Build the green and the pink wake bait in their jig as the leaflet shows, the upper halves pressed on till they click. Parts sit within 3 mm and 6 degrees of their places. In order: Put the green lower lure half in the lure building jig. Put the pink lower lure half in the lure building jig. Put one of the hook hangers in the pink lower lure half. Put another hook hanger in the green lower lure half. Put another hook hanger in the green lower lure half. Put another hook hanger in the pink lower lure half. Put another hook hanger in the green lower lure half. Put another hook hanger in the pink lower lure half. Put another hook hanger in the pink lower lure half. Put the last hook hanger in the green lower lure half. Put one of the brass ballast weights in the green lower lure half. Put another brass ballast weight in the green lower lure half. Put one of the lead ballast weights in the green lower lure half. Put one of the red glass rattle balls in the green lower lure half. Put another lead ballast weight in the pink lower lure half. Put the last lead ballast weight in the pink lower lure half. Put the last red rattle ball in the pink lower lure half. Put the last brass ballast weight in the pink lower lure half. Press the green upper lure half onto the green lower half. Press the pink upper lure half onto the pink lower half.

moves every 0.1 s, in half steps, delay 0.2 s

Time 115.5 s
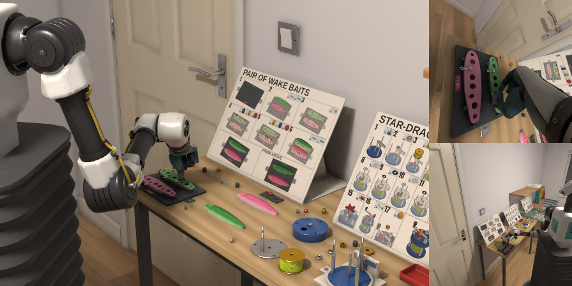C522 R475701679516599501495500600000t518536606i519555607m507544569r490541561l478540555e442660582

hold
R498500500500504500500
R498502502500506500500
R498502502
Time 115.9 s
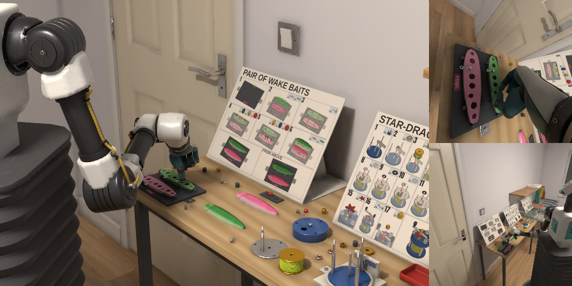C522 R476701680517598501495500600000t518536606i519555607m507544569r490541561l478540555e442660582

R498502502500502500500
R498504500
R498504500
R498506500
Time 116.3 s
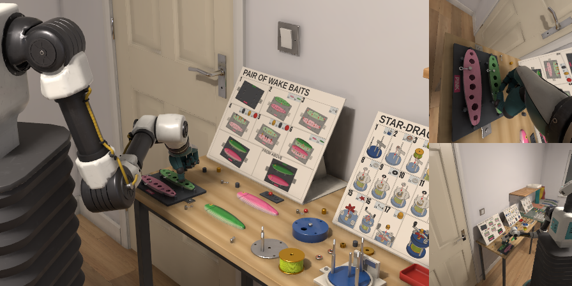C522 R476702680517599500498500600000t518536606i519555607m507544569r490541561l478540555e441660582

R498506500
R498504500
R500504500
Ri500499500
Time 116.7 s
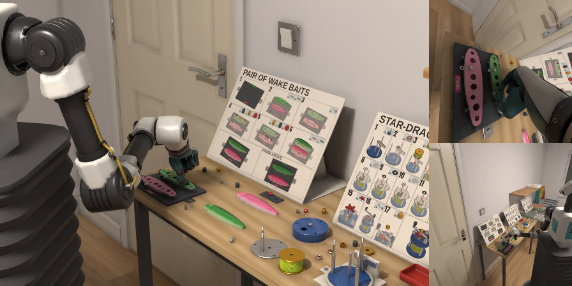C522 R476703680517599500498500600000t518536605i519554607m507544569r490541561l478540555e440660582

R498498500
hold
Rt500501500
Rt500499500i500501500
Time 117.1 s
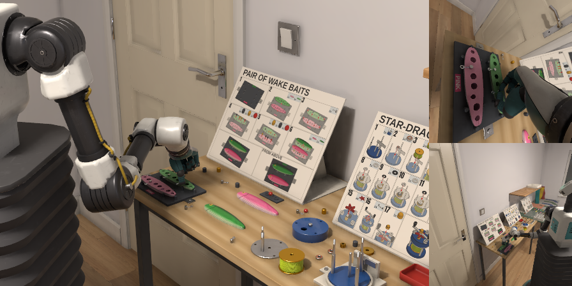C522 R476704680517599500498500600000t518536606i519554607m507544569r490541561l478540555e440660582

Rt500496500i500504500
hold
Rt500498500i499505500m500500501r500500501l500500501
Rm500500503r500500502l500499502
